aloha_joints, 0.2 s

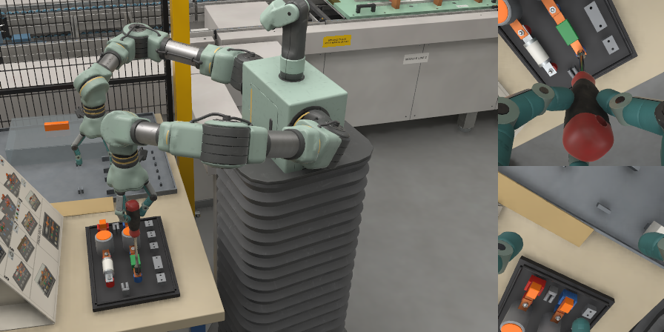R joints 101 49 -102 103 -116 102 31, 497 -274 1030, 0 0 -100, -98 18 0, 104, tips 0 -60 147, 51 30 147, -52 30 147. L joints 116 23 -114 95 -93 90 -155, 508 99 1096, -1 0 -100, -98 20 1, 24, tips 0 23 144, 18 -5 144, -15 -11 144. Torso joints 424. Base. Camera 777 1275 2027, -37 -75 -56, -90 43 3
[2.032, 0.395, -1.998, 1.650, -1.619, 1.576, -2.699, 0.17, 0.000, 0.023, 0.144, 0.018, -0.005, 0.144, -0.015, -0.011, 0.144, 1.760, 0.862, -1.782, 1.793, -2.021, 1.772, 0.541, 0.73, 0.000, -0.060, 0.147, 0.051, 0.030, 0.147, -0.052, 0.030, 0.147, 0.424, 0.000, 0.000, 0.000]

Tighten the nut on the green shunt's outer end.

[2.036, 0.396, -2.000, 1.646, -1.613, 1.577, -2.156, 0.07, -0.001, 0.002, 0.133, 0.009, 0.001, 0.139, 0.002, 0.012, 0.129, 1.760, 0.862, -1.782, 1.793, -2.020, 1.773, 0.540, 0.73, 0.000, -0.061, 0.147, 0.052, 0.030, 0.147, -0.052, 0.030, 0.147, 0.423, 0.000, 0.000, 0.000]
